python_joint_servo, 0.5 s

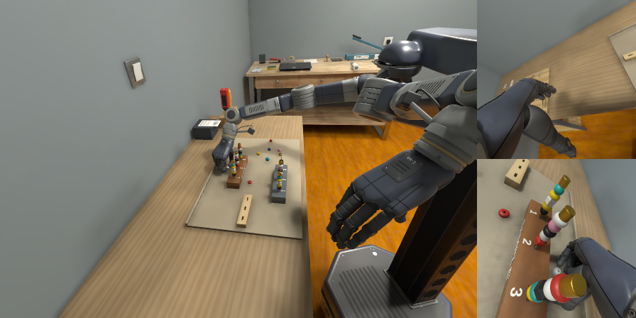R joints 40 74 -86 24 117 -65 -78, 639 -379 805, 0 1 -100, 65 76 0, 12, tips 18 28 107, 17 66 108, 6 44 74, -10 40 66, -21 39 59. L joints -49 97 61 117 -74 -98 -63, 443 229 1088, 0 0 -100, -100 0 0, 96, tips 15 12 123, 21 -106 124, 4 -106 125, -13 -107 122, -28 -104 102. Torso joints 543. Base. Camera 669 457 1402, -9 -83 -55, -98 15 -8
right.servo_j([0.704, 1.289, -1.496, 0.411, 2.044, -1.134, -1.367])
right.gripper.move(0.012)
right.move_thumb(0.018, 0.028, 0.107)
right.move_index(0.017, 0.066, 0.108)
right.move_middle(0.006, 0.044, 0.074)
right.move_ring(-0.010, 0.040, 0.066)
right.move_little(-0.021, 0.039, 0.059)
left.servo_j([-0.858, 1.685, 1.064, 2.035, -1.300, -1.713, -1.107])
left.gripper.move(0.096)
left.move_thumb(0.015, 0.012, 0.123)
left.move_index(0.021, -0.106, 0.124)
left.move_middle(0.004, -0.106, 0.125)
left.move_ring(-0.013, -0.107, 0.122)
left.move_little(-0.028, -0.104, 0.102)
torso.move(0.543)
base.move(0.000, 0.000, 0.000)

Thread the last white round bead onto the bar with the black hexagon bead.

right.servo_j([0.702, 1.287, -1.495, 0.406, 2.044, -1.134, -1.369])
right.gripper.move(0.003)
right.move_thumb(0.018, 0.032, 0.107)
right.move_index(0.018, 0.058, 0.108)
left.servo_j([-0.859, 1.685, 1.063, 2.034, -1.300, -1.713, -1.106])
